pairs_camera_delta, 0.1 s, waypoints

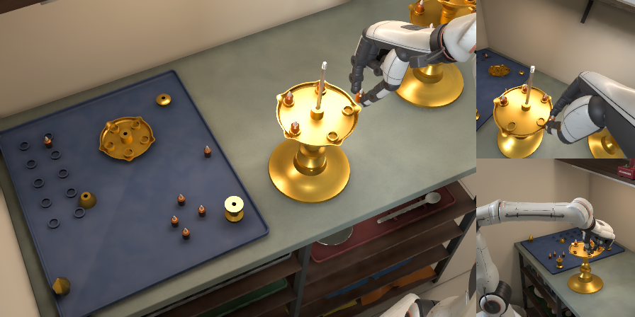R 236 -129 1234, -28 62 73, -47 -75 46, 2, tips 22 49 177, 23 80 178, 9 64 89, -14 61 79, -31 59 72. Base. Camera 1182, -1 -57 -82

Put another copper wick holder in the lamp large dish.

position x=-2 y=+4 z=+3 rotation rx=+0.3 ry=+0.3 rz=+0.0 grip=-2 thumb thumb_x=+2 thumb_y=+12 thumb_z=-3 index index_x=+2 index_y=-12 index_z=-4 middle middle_x=+0 middle_y=+0 middle_z=+0 ring ring_x=+0 ring_y=+0 ring_z=+0 little little_x=+1 little_y=+0 little_z=+0 | base forward=+0 left=+0 turn_left=+0.0
